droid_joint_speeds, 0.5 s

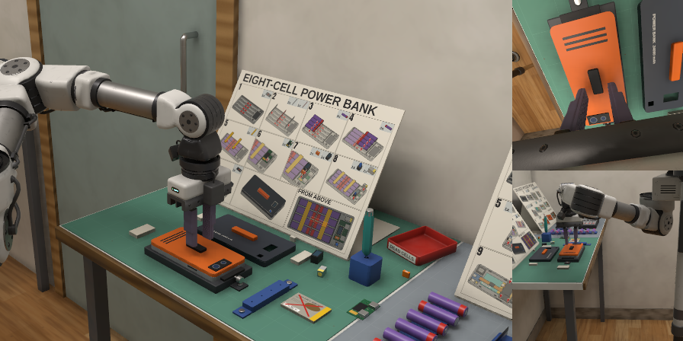R joints -67 109 80 125 69 87 15, 616 7 912, 0 0 -100, 96 27 0, 30. Torso joints 538. Base. Camera 132 -912 1466, 51 77 -38, 84 -53 3

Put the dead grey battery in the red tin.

[0.72, -0.02, 0.10, -0.39, 0.06, 0.07, -0.33, 0.47, 0.000, 0.000, 0.000, 0.000]
